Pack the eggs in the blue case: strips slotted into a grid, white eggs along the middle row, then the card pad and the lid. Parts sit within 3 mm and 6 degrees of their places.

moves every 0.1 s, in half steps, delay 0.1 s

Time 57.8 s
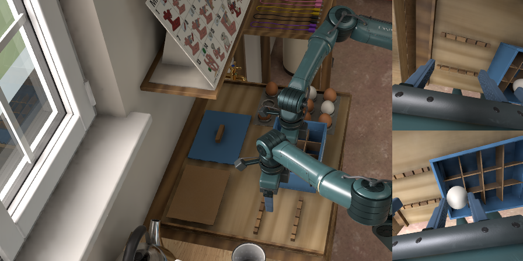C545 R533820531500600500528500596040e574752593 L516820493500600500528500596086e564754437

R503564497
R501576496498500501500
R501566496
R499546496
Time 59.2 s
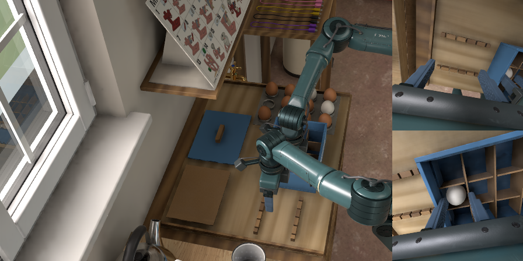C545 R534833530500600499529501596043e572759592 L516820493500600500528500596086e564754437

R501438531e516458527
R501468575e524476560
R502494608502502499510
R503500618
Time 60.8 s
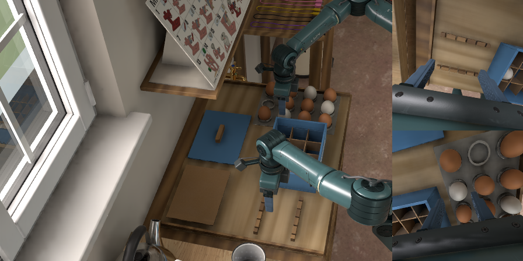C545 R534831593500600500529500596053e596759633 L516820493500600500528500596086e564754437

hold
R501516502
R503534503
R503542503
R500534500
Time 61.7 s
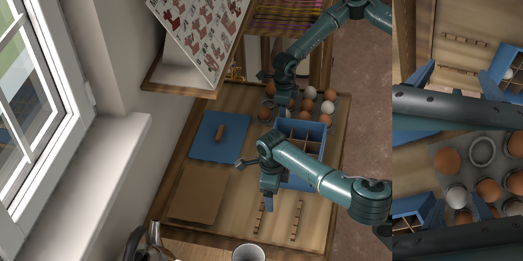C545 R534839593500600500529500596053e595762632 L516820493500600500528500596086e564754437

hold
hold
hold
R500496500
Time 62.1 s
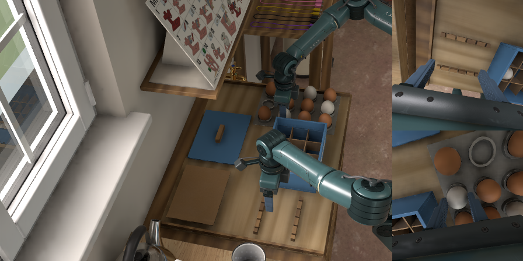C545 R534839593500600500529500596040e595762632 L516820493500600500528500596086e564754437

R500486500
R500468500
R500440500
R499418496
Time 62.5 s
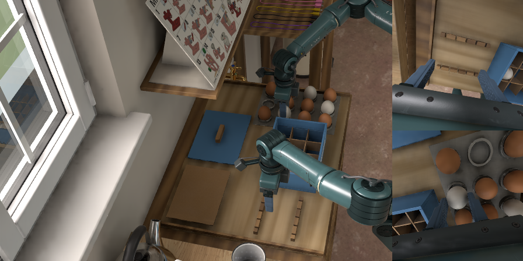C545 R535833594500600500529500596040e597760633 L516820493500600500528500596086e564754437

R499414482e502460491
R500426463
R501456431
R504488407
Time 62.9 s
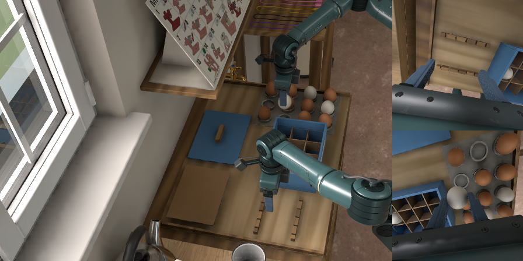C545 R535818586499600500529500596040e595753630 L516820493500600500528500596086e564754437

R505504396
R505504394e454488442
R505502394e458486439
R505502396e459492437
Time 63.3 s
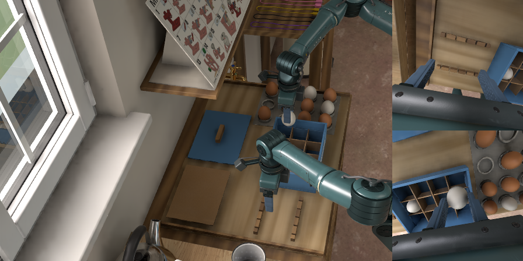C545 R536818564500600500529500596040e586750618 L516820493500600500528500596086e564754437

R504504399498500499500e461498436
R502504408e465500437
R502502429e475498451
R502500456
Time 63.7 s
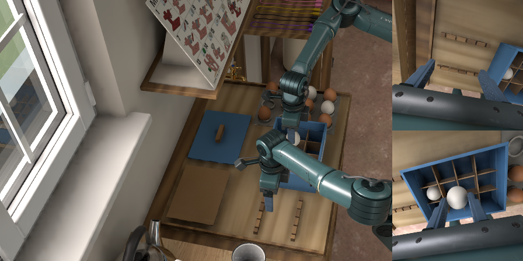C545 R537819544501600500529500596040e579750606 L516820493500600500528500596086e564754437

R501500481
hold
R500500500
hold
R500502500
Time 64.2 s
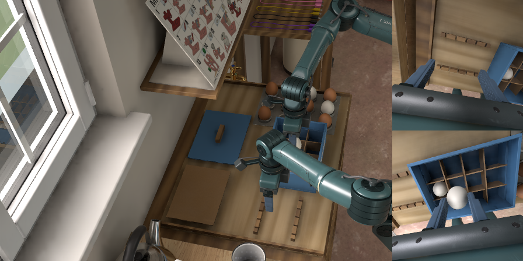C545 R537819542501600499529500596040e578750604 L516820493500600500528500596086e564754437

R500516500
R500534500
R500558500
R498574501
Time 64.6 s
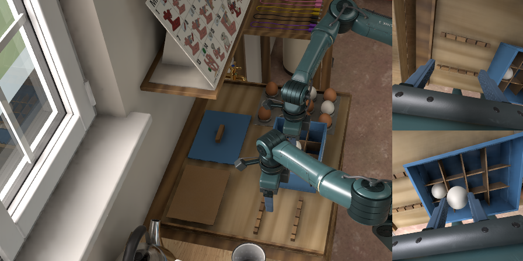C545 R537826542501600499529500596040e577753603 L516820493500600500528500596086e564754437

R500570500500498500500
R500552500
R500528500
hold
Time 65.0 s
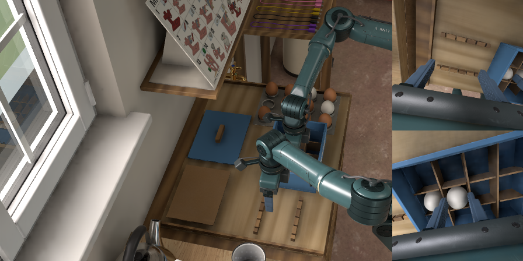C545 R537837542501600499528500596040e575760603 L516820493500600500528500596086e564754437

hold
hold
R500502500500500500503
hold
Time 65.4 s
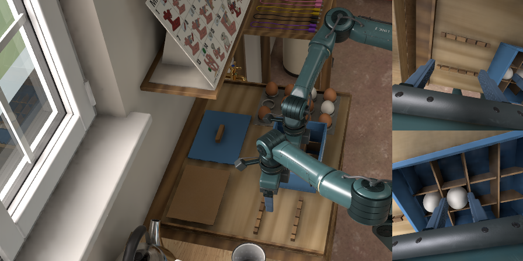C545 R537837542501600499528500596040e575760603 L516820493500600500528500596086e564754437

R500494500
R500482500
R498458501
R498430501e512458505
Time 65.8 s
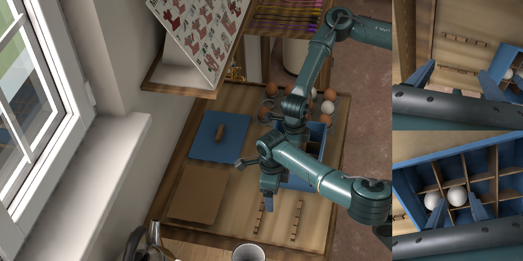C545 R537833542501600499528500596043e576758603 L516820493500600500528500596086e564754437

R506432521500502500500
R520462563
R530494596500500500510
R532502605
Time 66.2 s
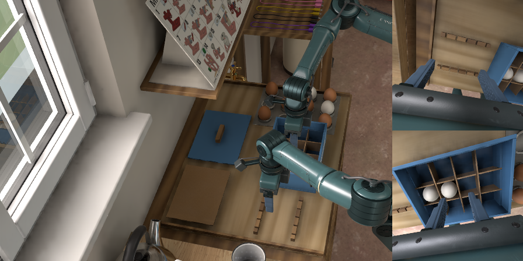C545 R540824553500600499529501596044e582752614 L516820493500600500528500596086e564754437

R534500603
R533500601 L499500498
R532500603e566506570
R531500601e568504562
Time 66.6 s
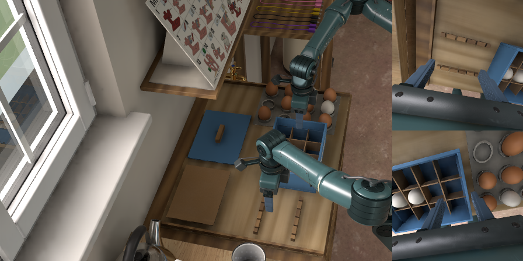C545 R547824575500600499529501596053e596753631 L515820493500600500528500596086e564754437

R532500603
R532500603
R532502603
R532500603
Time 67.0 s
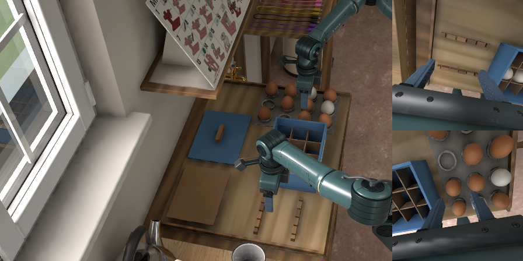C545 R553824597500600499529501596053e612757643 L515820493500600500528500596086e564754437

R531508599
R528520590502500499500
R522530569
R512532542e523510508
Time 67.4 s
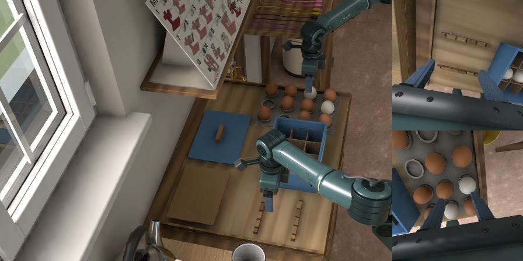C545 R559828616500600500529500596053e626763649 L516820493500600500528500596086e564754437

R506524519
R499510504
R500504500
hold
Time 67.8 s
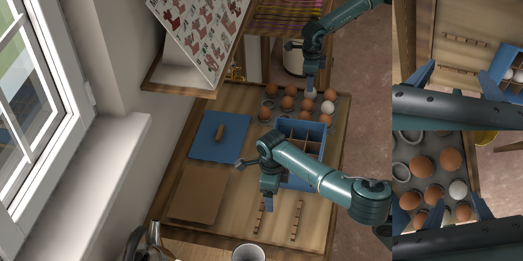C545 R560831618500600500529500596053e627763650 L515820493500600500528500596086e564754437

hold
R499516502
R497534505
R499540502
R500534500
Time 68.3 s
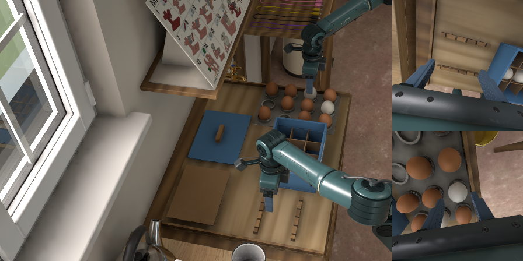C545 R559836619500600500529500596053e626764649 L515820493500600500528500596086e564754437

R500520500
hold
hold
R500498500500500500485
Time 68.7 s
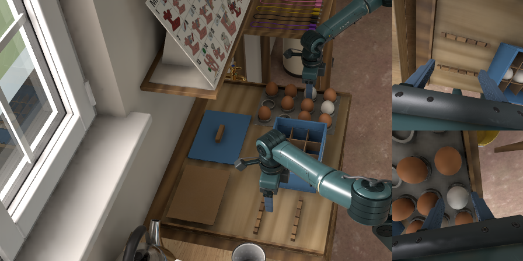C545 R559840619500600500529500596053e625765649 L515820493500600500528500596086e564754437

hold
R500500500
hold
R500498500
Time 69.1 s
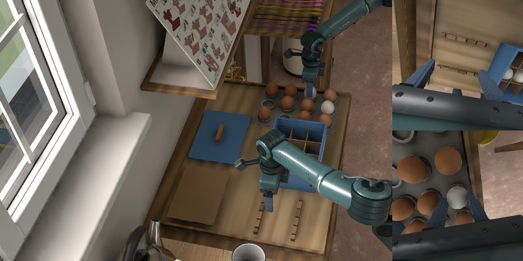C545 R559839619500600500529500596040e625765649 L515820493500600500528500596086e564754437

R500486500
R498468501
R498440501
R499418496
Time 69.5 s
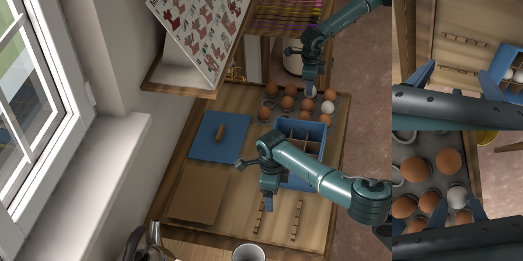C545 R559835619500600500529500596040e627764650 L515820493500600500528500596086e564754437

R495414483e499472496
R489426463
R479456433
R471486408
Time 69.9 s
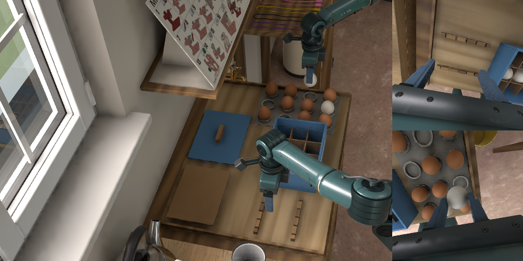C545 R558818614500600500529500596040e623758648 L516820493500600500528500596086e564754437

R469502394
R469504392e420472454
R466502391e417472445
R468502395e423478441
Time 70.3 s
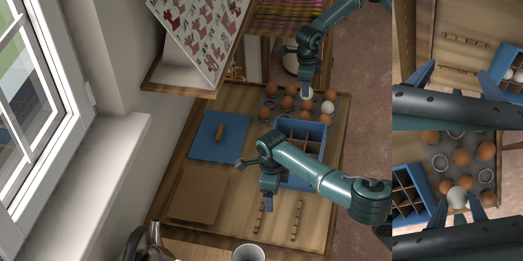C545 R551818591500600500528499596040e606752638 L516820493500600500528500596086e564754437

R469502394e425484436
R468502395e428488431
R468502397e433492428
R470502403498500501500e442494429
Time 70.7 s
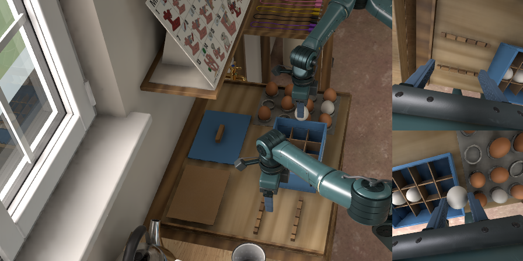C545 R545819569501600500529499596040e590750623 L515820493500600500528500596086e564754437

R478502425
R486502452
R494500479
hold
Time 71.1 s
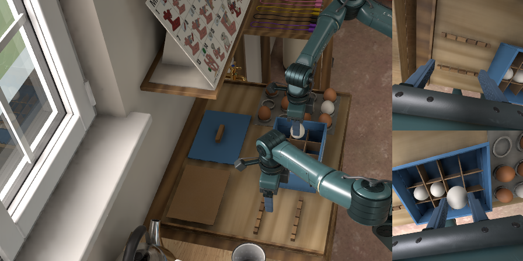C545 R541819554501600500529500596040e584749614 L515820493500600500528500596086e564754437

R500500500
hold
R500502500
R500516500
R500534500
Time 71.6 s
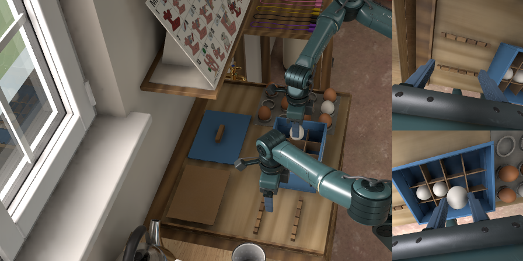C545 R541820554500600499529500596040e584749614 L515820493500600500528500596086e564754437

R500558500
R501574502
R500568500
R500550500e492520494
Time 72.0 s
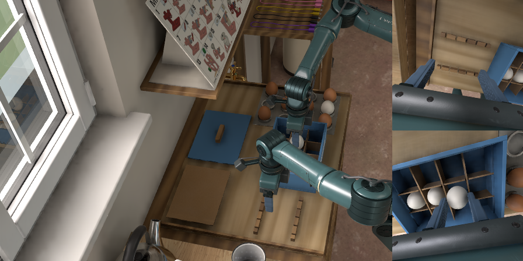C545 R541834554501600500529500596040e581757614 L515820493500600500528500596086e564754437

R500526500e497506497
hold
hold
hold
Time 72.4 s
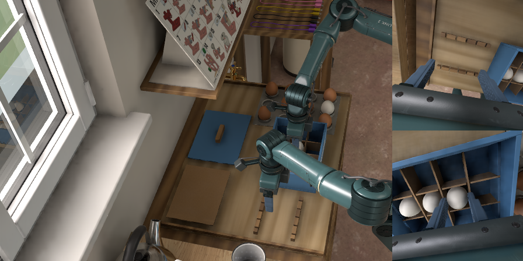C545 R541837554501600499529500596040e581758613 L516820493500600500528500596086e564754437

R500500500500500500503
hold
R500498500
R500488500
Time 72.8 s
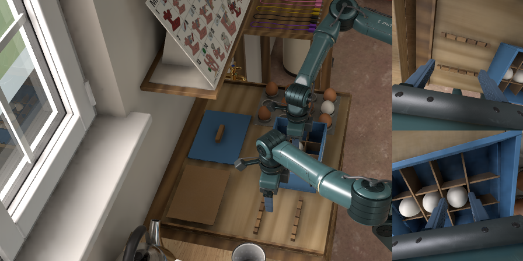C545 R541837554501600499529500596043e581758613 L515820493500600500528500596086e564754437

R498470501
R498444501
R504428505
R525446535
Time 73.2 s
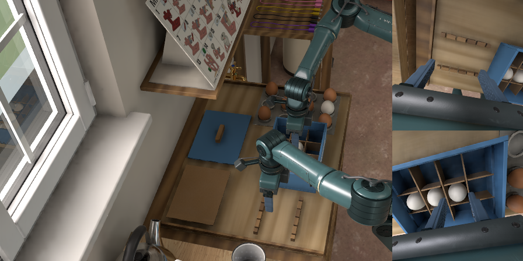C545 R541827555500600499529501596043e583753615 L515820493500600500528500596086e564754437

R549480567499500498510
R560500585e564496577
R560502587
R560500585
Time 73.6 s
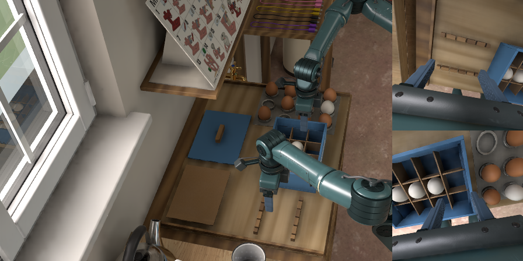C545 R550824569501600499529501596053e592752626 L515820493500600500528500596086e564754437

R560500585
R560500585
R559504583502500499500
R553514574
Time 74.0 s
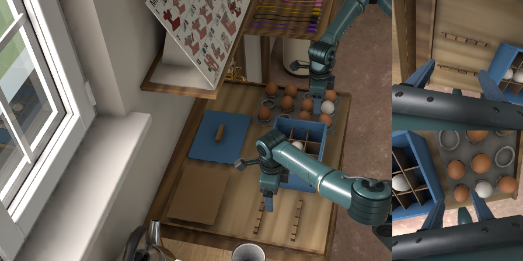C545 R564825589500600499529500596053e614756644 L515820493500600500528500596086e564754437

R545526562e570526532
R531532543
R515530525500500500500
R507520508
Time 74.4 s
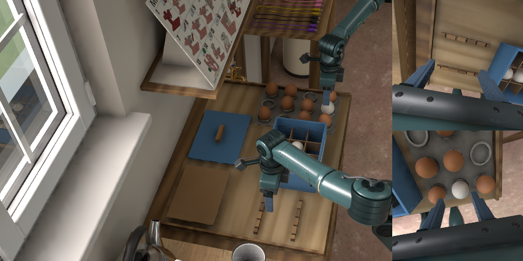C545 R571830599500600500529500596053e625761649 L516820493500600500528500596086e564754437

hold
hold
hold
R501516502
R501532502
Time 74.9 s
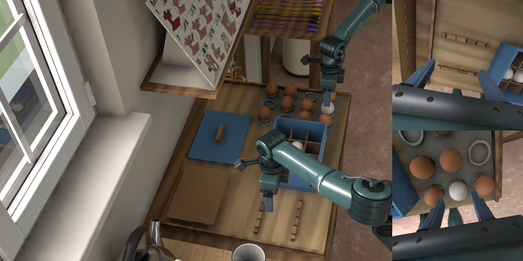C545 R571832599500600500529500596053e626762649 L515820493500600500528500596086e564754437

R502540501e494520500
R502534499
R500520500
hold
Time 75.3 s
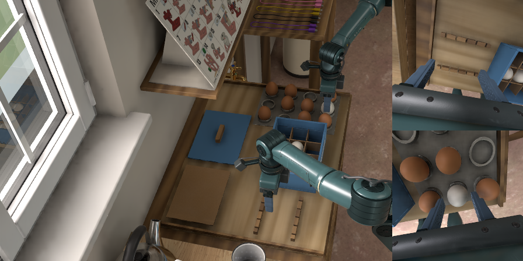C545 R571838599500600500529500596053e625765649 L515820493500600500528500596086e564754437

hold
R500500500500500500485
hold
hold
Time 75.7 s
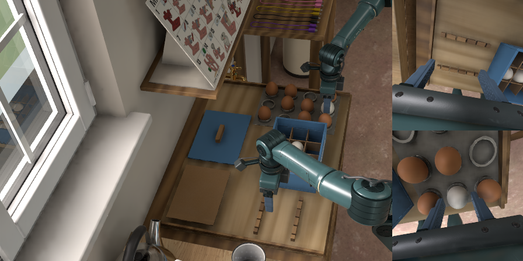C545 R571839599500600500529500596043e624765649 L515820493500600500528500596086e564754437

hold
R500498500
R500486500
R500468500
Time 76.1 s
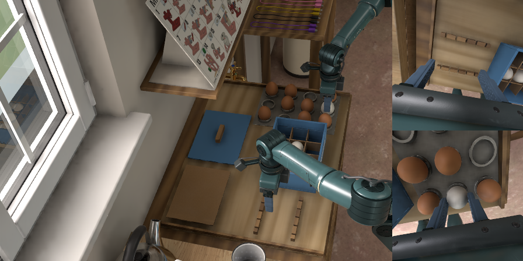C545 R571838599500600500529500596039e625765649 L515820493500600500528500596086e564754437

R500440500
R498418499
R488414487
R475426472
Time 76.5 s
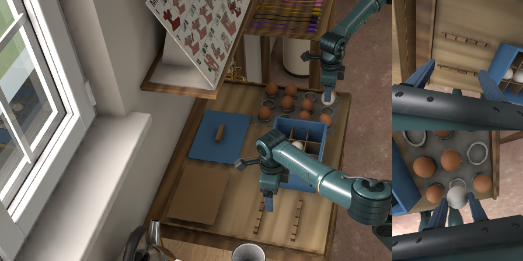C545 R571823598500600500529500596039e626761649 L516820493500600500528500596086e564754437

R453456447
R437486425e405458452
R429504414
R427506413
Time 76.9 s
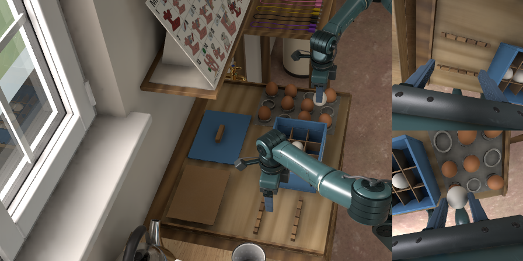C545 R559818584501600500529500596039e608754640 L515820493500600500528500596086e564754437

R430506416
R434504421
R449504440
R468502461e466494462
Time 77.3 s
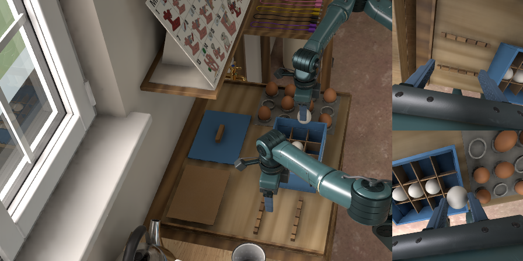C545 R546819568501600500529500596039e592752626 L515821493500600500528500596086e564754437

R484502482
R494500495
hold
hold
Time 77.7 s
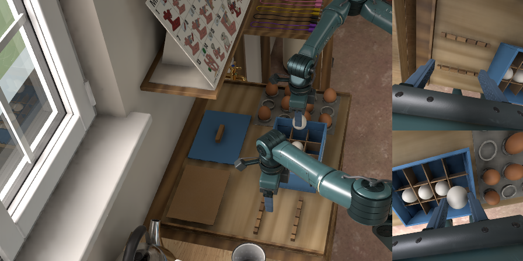C545 R544819565501600499529500596039e590752624 L515820493500600500528500596086e564754437

hold
hold
R501516502
R501536502
R501560504
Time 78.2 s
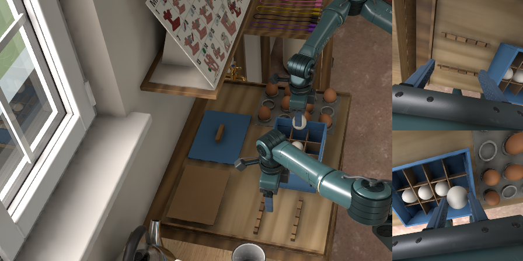C545 R544820565501600499529501596039e590752624 L516820493500600500528500596086e564754437

R501574504
R502566506
R501544504
R501522504
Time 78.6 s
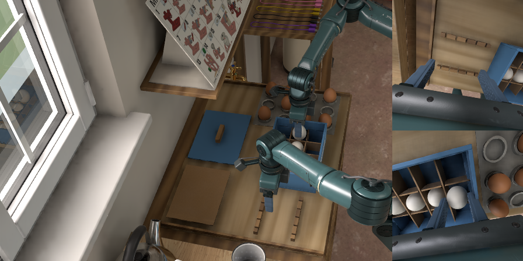C545 R544835566501600499529500596039e588759624 L515820493500600500528500596086e564754437

hold
hold
R500500500500500500503
hold
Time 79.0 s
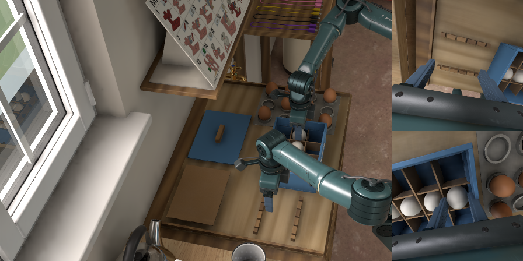C545 R544837567501600499529501596040e588760624 L515820493500600500528500596086e564754437

R501498502
R500488500
R500472500e504480499
R497446497
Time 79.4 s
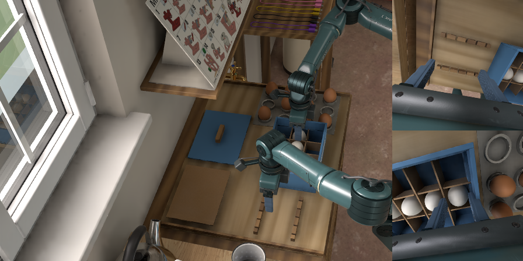C545 R544835566501600499529501596042e588758624 L515820493500600500528500596086e564754437

R492430500
R473450529
R452482564502500499511
R440500582
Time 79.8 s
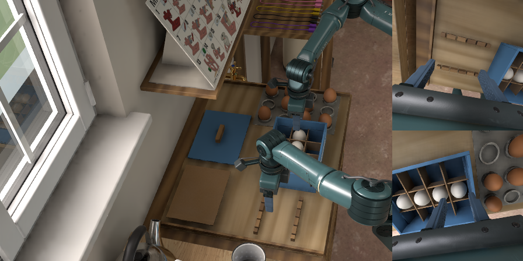C545 R540824570501600499529501596042e590755625 L516820493500600500528500596086e564754437

R437502583
R437502583
R438502582502500501500
R446516574
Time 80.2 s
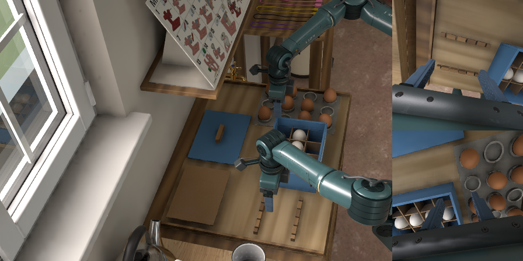C545 R527824588501600499529500596053e590758626 L516820493500600500528500596086e564754437

R453530561
R470534540
R483530521e494508493
R494518508
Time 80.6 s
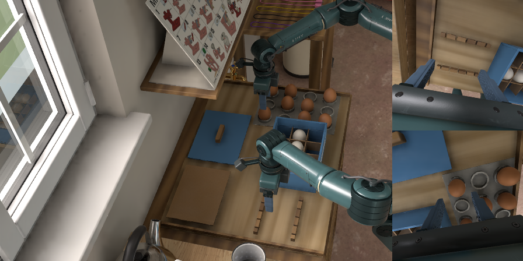C545 R518830599501600500529500596053e588762624 L515820493500600500528500596086e564754437

hold
hold
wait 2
R502504493
R503510489
